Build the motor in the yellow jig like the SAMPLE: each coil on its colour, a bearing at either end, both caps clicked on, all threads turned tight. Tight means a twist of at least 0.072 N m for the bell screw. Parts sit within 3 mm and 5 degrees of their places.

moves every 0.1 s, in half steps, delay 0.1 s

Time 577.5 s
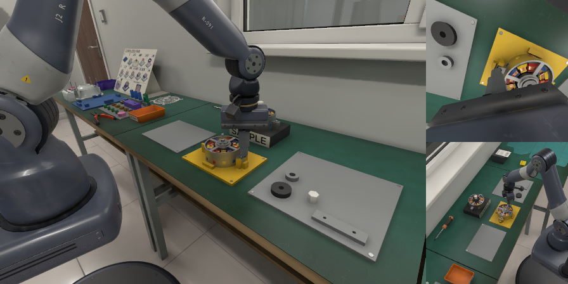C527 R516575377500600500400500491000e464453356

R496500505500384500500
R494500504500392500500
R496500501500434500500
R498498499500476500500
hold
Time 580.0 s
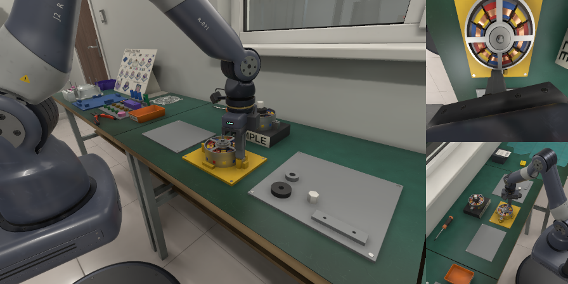C527 R514576376500600500559500581000e464452355

R498492499502520501500
R501492498500458500500
R503496497500410500500
R506498496500388500500
R506498496500384500500
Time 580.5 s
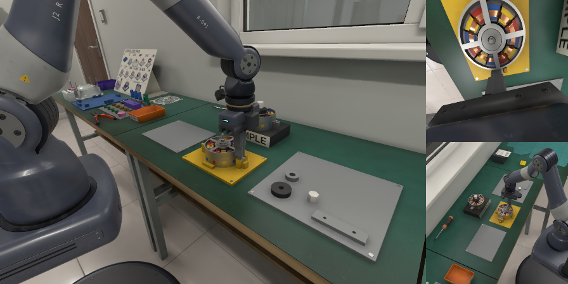C527 R514575376499600500548500588000e463452355

R505500497500384500500
R506500500500382500500
R506498502500382500500
R504498501500384500500
R503500503500386500500
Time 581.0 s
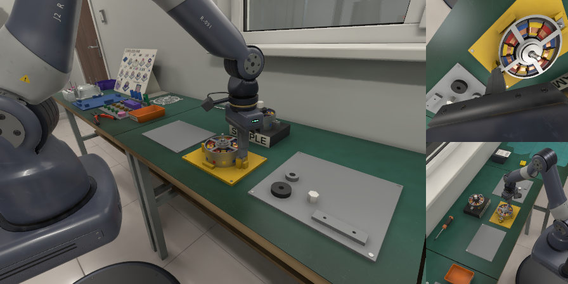C527 R516575376499600500454500589000e464452355

R503500505500384500500
R503500505500386500500
R501498504500386500500
R498498506500384500500
R498500506500386500500
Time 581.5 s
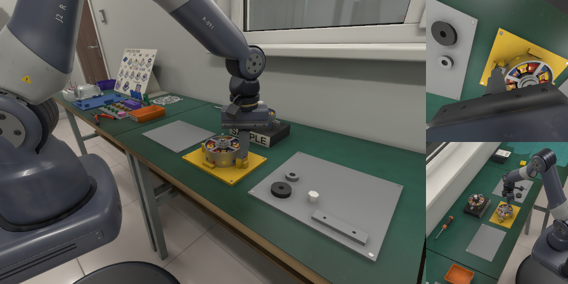C527 R516575377499600500400499501000e465453356

R496500505500386500500
R495500503502394501500
R497504501502430501500
R500510500500482500500
R501508498500544500500
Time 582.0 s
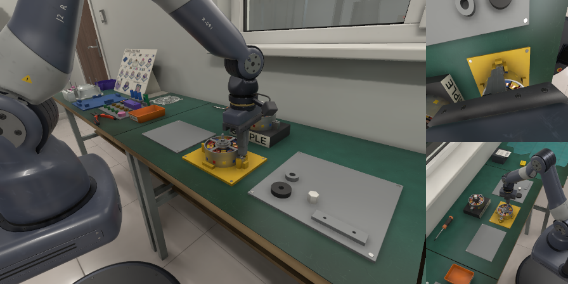C527 R516576378499600500440500420000e465453357

R502504494501592498500
R502504494500614500500
R501504492500618500500
R500504494500618500500
R498504493500620500500
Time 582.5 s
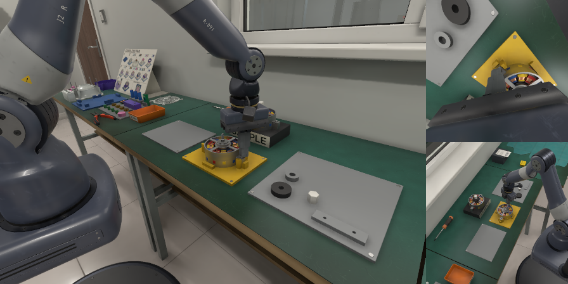C527 R516576377499600500401500483000e465453356

R498504493500618500500
R496504494500618500500
R496504494500618500500
R495504496500618500500
R493504496500616500500
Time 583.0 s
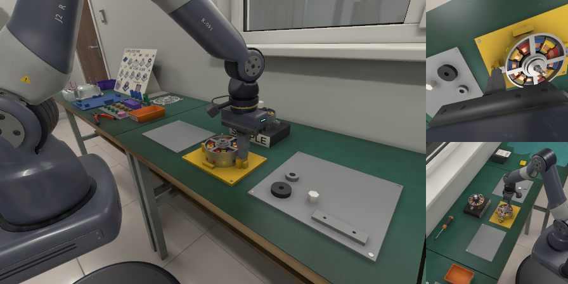C527 R516576376499600500439499580000e465453355

R492504497500616500500
R494504500500616500500
R493504502500618500500
R495504503500618500500
R495504503500610500500
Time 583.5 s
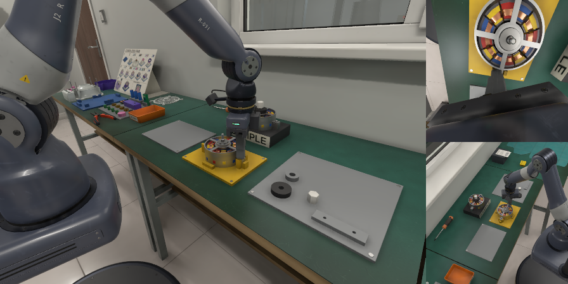C527 R514576376499600500550500587000e464452355

R497504501501572498500
hold
R500504500
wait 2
R501498498
R501492498500494500500
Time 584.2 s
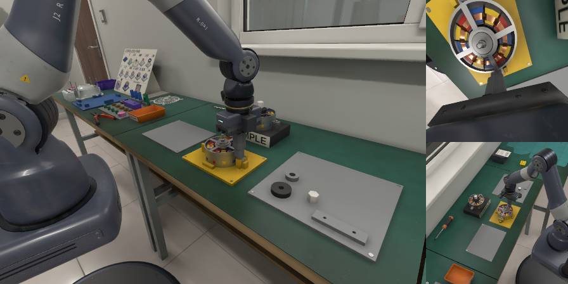C527 R513576376500600500581500559000e464452356

R501492496500454500500
R503496497500410500500
R506498496500388500500
R506498496500386500500
R505498497500382500500
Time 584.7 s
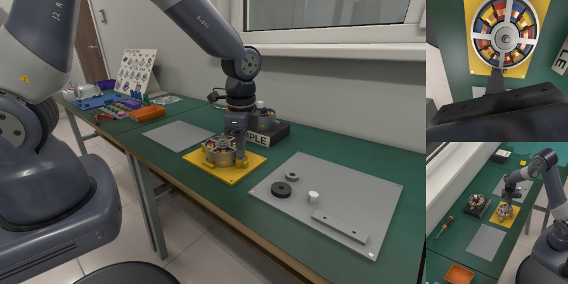C527 R514575375500600500527500596000e463452355

R506500502500386500500
R506500502500386500500
R504500501500384500500
R503498503500386500500
R503498505500384500500
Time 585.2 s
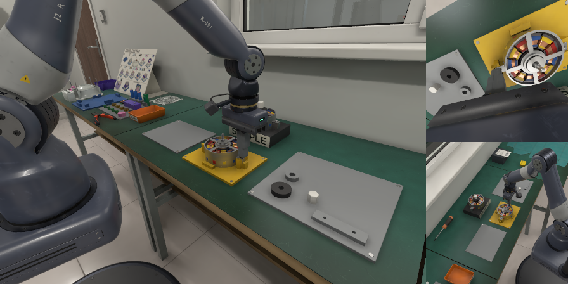C527 R516575376499600501422499562000e464453355

R503500505500384500500
R501500504500384500500
R498500506500384500500
R496498505501384498500
R496498505501382498500
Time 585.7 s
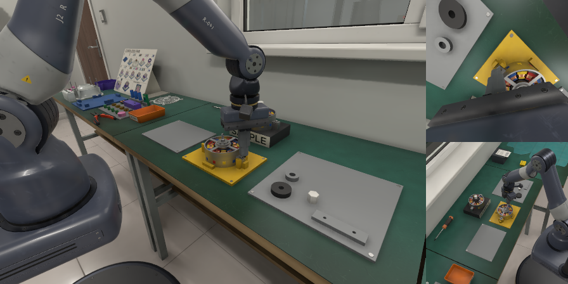C527 R516575378499600501409500459000e465453356

R497500503500394500500
R497506501500434500500
R498510499500484500500
R501508498500544500500
R504504495500592500500
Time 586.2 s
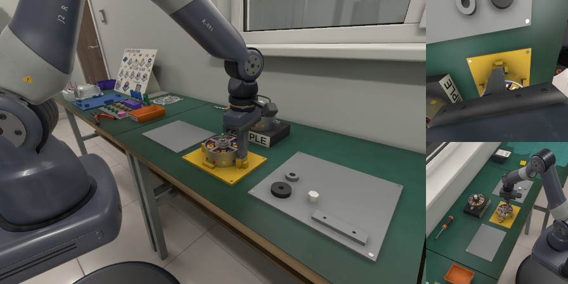C527 R516576378499600500430500429000e465453357

R502504494500614500500
R503504492500616500500
R501504492500618500500
R501504492500620500500
R498504493500618500500
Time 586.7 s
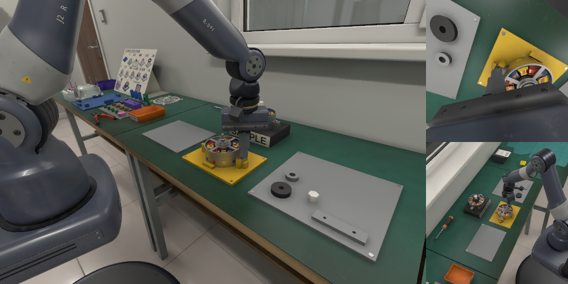C527 R516576377499600500404499526000e465453356

R496504492500618500500
R496504494500618500500
R496504494498618499500
R493504496498618499500
R492504497500616500500
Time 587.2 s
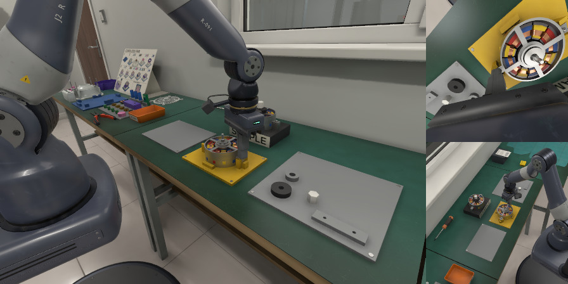C527 R515576375499600500467500594000e465453355

R494504500500618500500
R494504500500618500500
R493504502500618500500
R495502503500608500500
R497498501500568500500
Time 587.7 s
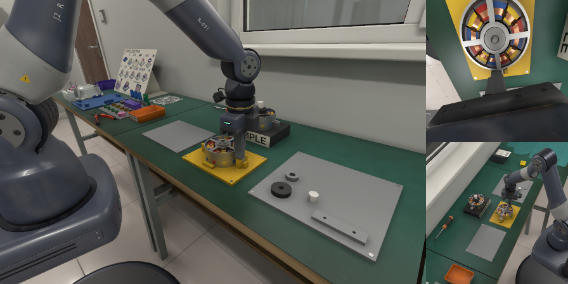C527 R513576376499600500574501568000e464452355

R500492500500520500500
R501492498500458500500
R503496497501410498500
R506498496500390500500
R506498496500384500500
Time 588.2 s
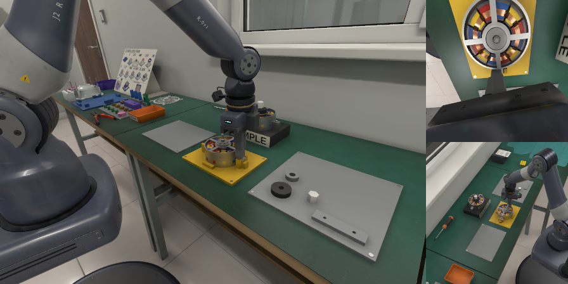C527 R514576376499600500538500592000e463452355

R505500497500384500500
R506500500500384500500
R506498502500384500500
R504498501500386500500
R503500503500384500500
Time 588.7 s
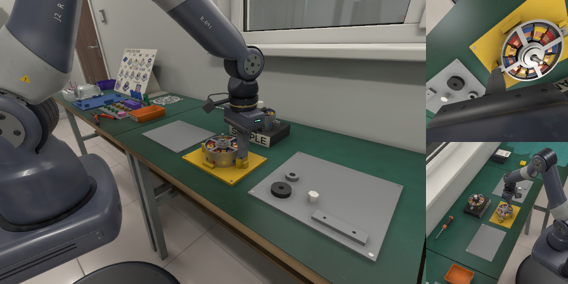C527 R516575376500600500445500584000e464452355

R503500505500384500500
R503498505500386500500
R501498504500386500500
R498500506500386500500
R498500506500386500500
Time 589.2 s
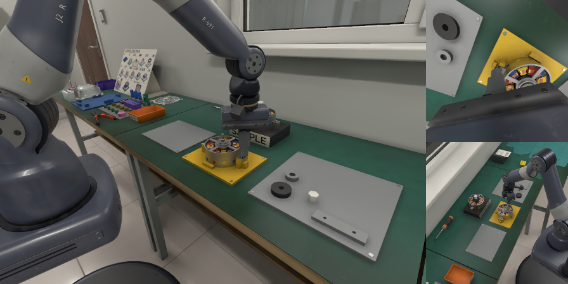C527 R516575377499600500402499480000e465453356

R496500505500386500500
R495498503500390500500
R496498501500432500500
hold
R500500500500496500500
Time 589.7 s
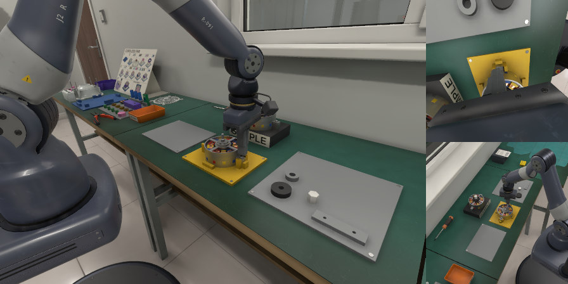C527 R516575378499600500440500420000e464453356

hold
hold
R498506499
R499510497501508498500
R501508496500548500500
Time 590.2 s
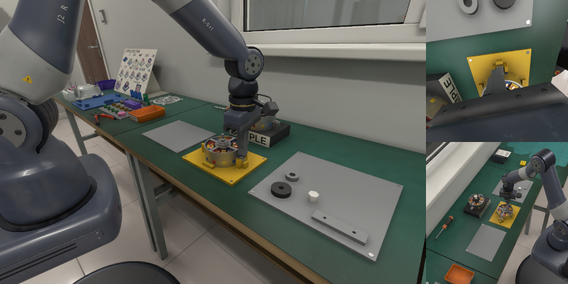C527 R516576378499600500440500420000e465453357

R504504495500592500500
R503504492500612500500
R503504492500618500500
R501504492500618500500
R499504491500618500500
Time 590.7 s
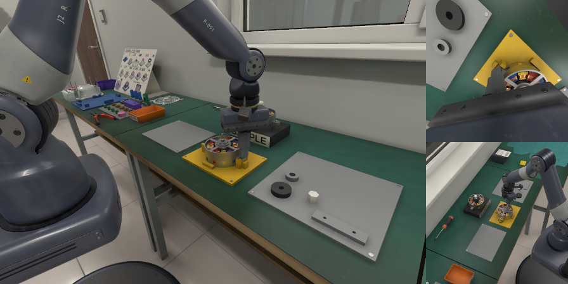C527 R516577377499600500400499494000e465454356

R498504493500618500500
R496504492500616500500
R496504494498616499500
R494504494500616500500
R493504496500616500500
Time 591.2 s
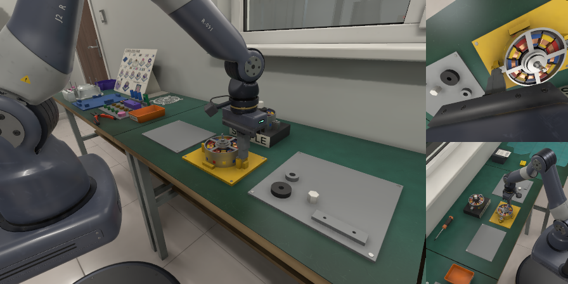C527 R516577376499600500448500585000e465453355

R492504497500618500500
R492504499500616500500
R493504502500618500500
R492504504500618500500
R494504504500606500500
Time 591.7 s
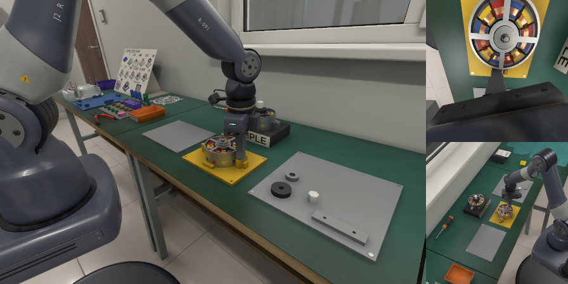C527 R514577375500600500561500579000e464452355

R495498503502566501500
R498492499502518501500
R501492496500458500500
R504496495500410500500
R506498496500386500500
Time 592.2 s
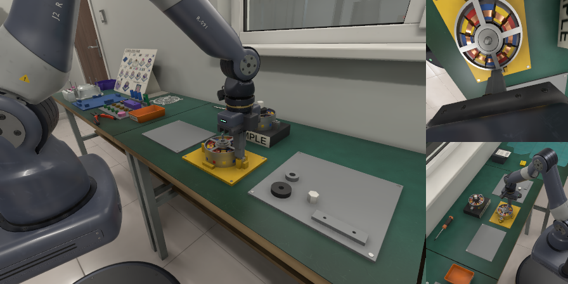C527 R514576375499600500556500583000e463452355

R508498496500386500500
R507498498500384500500
R506500500500384500500
R506500502500386500500
R505500504500386500500
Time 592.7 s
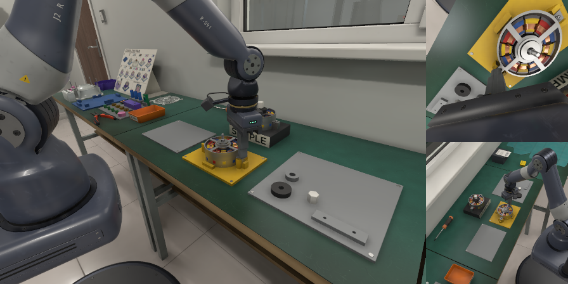C527 R516576375499600500464500593000e464452355

R505498504500384500500
R504498506500384500500
R502500507500384500500
R500502506500392500500
R499506502500432500500
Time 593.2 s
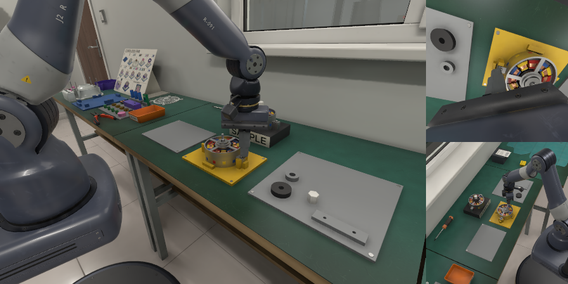C527 R517576377499600500401499512000e465453356

R500512500500482500500
R499514496500544500500
R498514493500592500500
R497518491500614500500
R494520492500618500500
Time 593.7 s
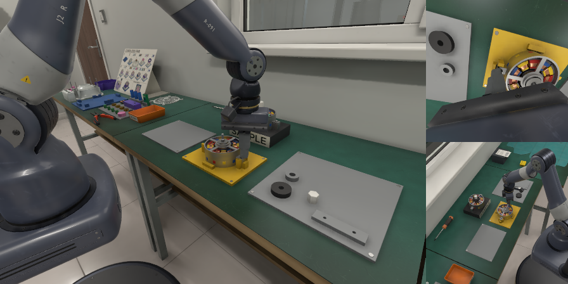C527 R517577376499600500407499536000e466454356

R494522492500618500500
R492522493500620500500
R491522495498620499500
R489522496499620502500
R487522500499620502500
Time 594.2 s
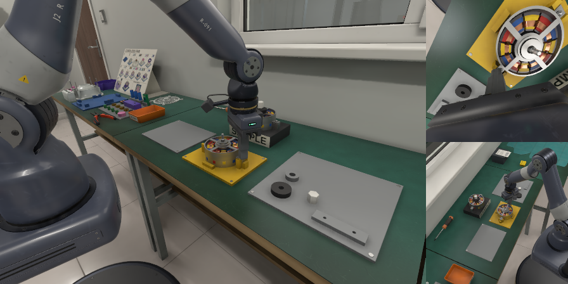C527 R516577375500600501487499599000e465453355

R489522503499620502500
R490522505499618502500
R489522507499612502500
R494522506499572502500
R496522505500528500500
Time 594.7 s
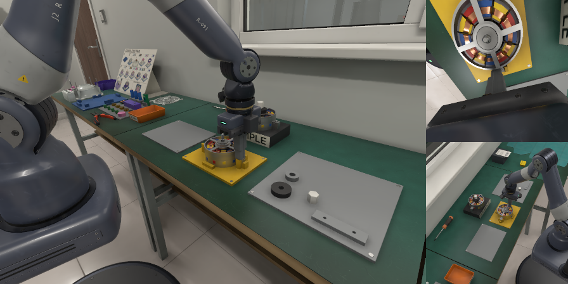C527 R513577375500600500579500561000e464452355

hold
hold
R497508503
R497492503
R497470503
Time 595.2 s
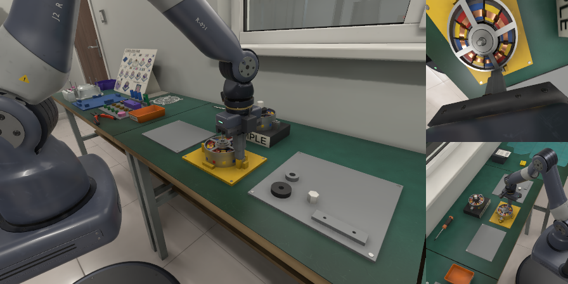C527 R513576375500600500581500558000e463452355

R501450498502500501500
R512452483502494501500
R527464465500488500540
R545490441500480500540
R560518421499472502540
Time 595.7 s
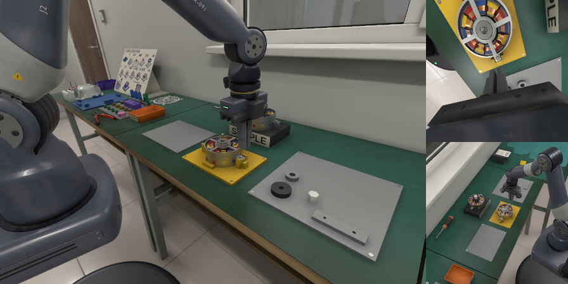C527 R517566371500600501577500564009e459449351

R569540413500468500540
R566548416500468500534
R552544433498476499500
R534534454498484499500
R518518477
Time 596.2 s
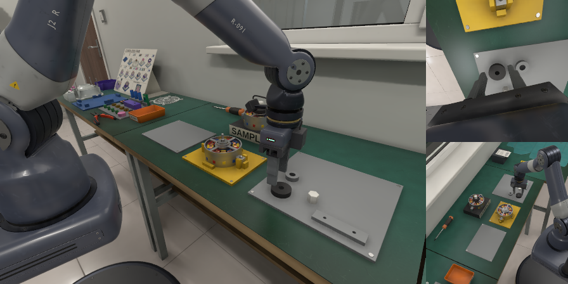C527 R533577350499600501559500581054e473457343

R504504493501496498500
hold
R498498499
R498502499
R500510500
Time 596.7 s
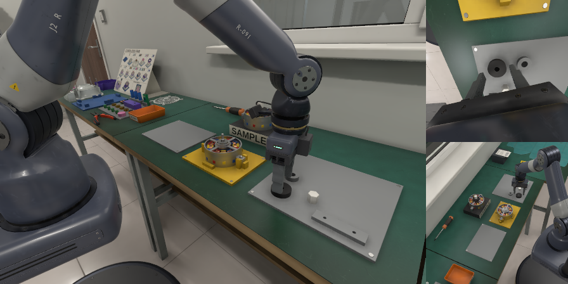C527 R534578349499600501556500583056e475459342

R500520500
R500522500
R498518499
R498510499
R498506499
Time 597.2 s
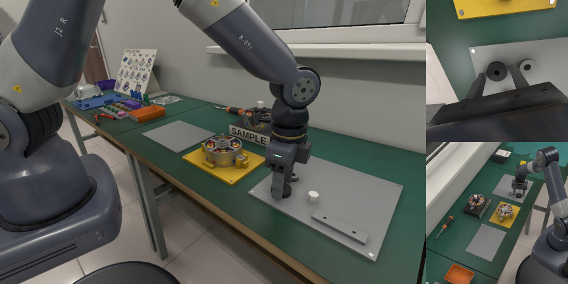C527 R534583349499600501556500583056e478461342

hold
hold
R500498500500502500460
R500498500500502500460
R498498499500500500460
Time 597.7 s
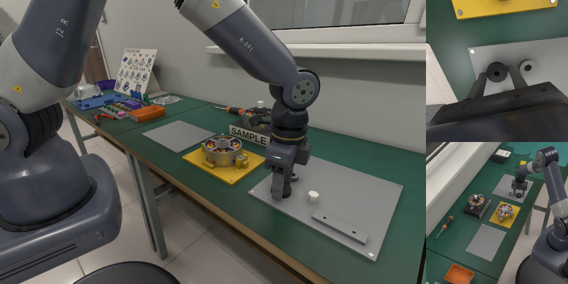C527 R534583349499600501557500582048e478461343

R498498499500500500460
R498500499500500500490
R500500500500500500490
R500498500500500500490
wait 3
R498500499
hold
hold
R498486499
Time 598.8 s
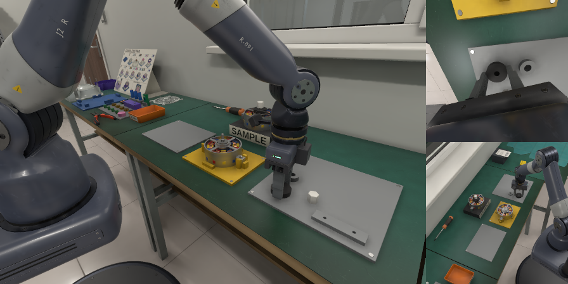C527 R534583349499600501557500582044e478461343

R495470503
R484448518
R468432538
R448424563
R430422584
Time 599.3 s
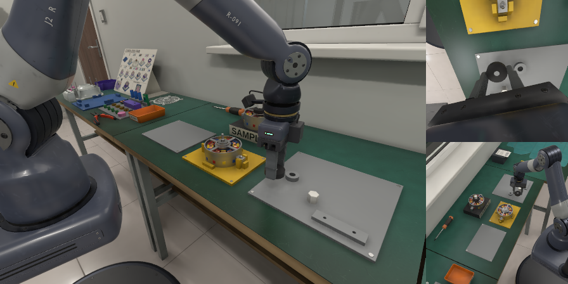C527 R528569357500600501557500582044e467452345

R422432596
R420444600
R421470598
R426498589
R446520566
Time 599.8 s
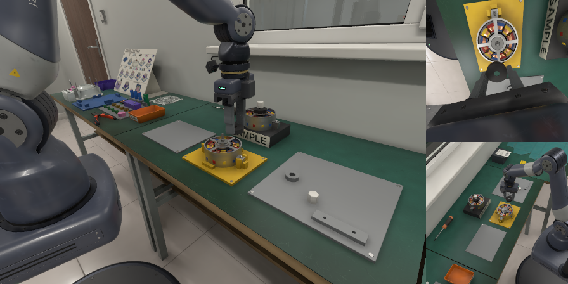C527 R509558381500600500557500582044e451445352

R465528543
R483520520
hold
R500500500
hold
hold
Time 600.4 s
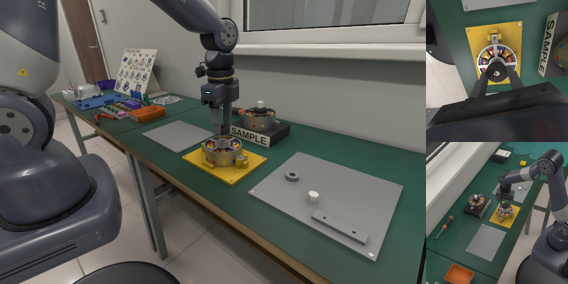C527 R503562389499600500557500582044e450445357

hold
R501504496
R501508496
R501510498
R501510498
R501514498
